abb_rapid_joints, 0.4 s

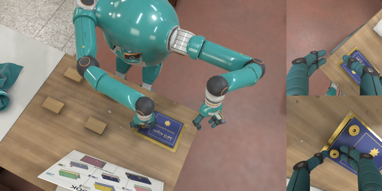R joints 125 1 -64 55 -93 98 133, 441 222 46, -2 1 -100, -61 79 2, 30, tips 0 -25 146, 12 22 147, -12 23 147. L joints -4 92 65 122 -87 110 -16, 368 467 156, 24 18 -95, 68 -73 4, 41, tips 0 30 145, 12 -29 147, -12 -28 146. Torso joints 366. Base. Camera 778 312 1127, -40 -13 -91, -40 91 5
T_ROB_R: MoveAbsJ [124.9,0.6,-64.4,55.3,-93.5,97.9,133.2], vmax, fine, tool0;
T_ROB_R: g_MoveTo 30.0;
T_ROB_R: Set_thumb [0.0,-24.7,145.6];
T_ROB_R: Set_index [11.5,22.1,146.6];
T_ROB_R: Set_middle [-11.5,22.6,146.6];
T_ROB_L: MoveAbsJ [-4.5,92.0,65.1,122.3,-87.1,109.8,-15.8], vmax, fine, tool0;
T_ROB_L: g_MoveTo 41.3;
T_ROB_L: Set_thumb [0.0,29.9,145.0];
T_ROB_L: Set_index [11.5,-28.7,146.8];
T_ROB_L: Set_middle [-11.5,-28.4,146.1];
Set_torso [365.7];
Set_base [0.0,0.0,0.0];

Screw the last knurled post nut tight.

T_ROB_R: MoveAbsJ [125.7,0.5,-65.4,54.4,-92.4,97.3,88.5], vmax, fine, tool0;
T_ROB_R: g_MoveTo 30.9;
T_ROB_R: Set_thumb [0.0,-25.2,145.5];
T_ROB_R: Set_index [11.5,22.7,146.8];
T_ROB_R: Set_middle [-11.5,23.1,146.6];
T_ROB_L: Set_thumb [0.0,30.1,145.0];
T_ROB_L: Set_index [11.5,-28.6,146.8];
Set_base [-0.1,0.1,0.0];
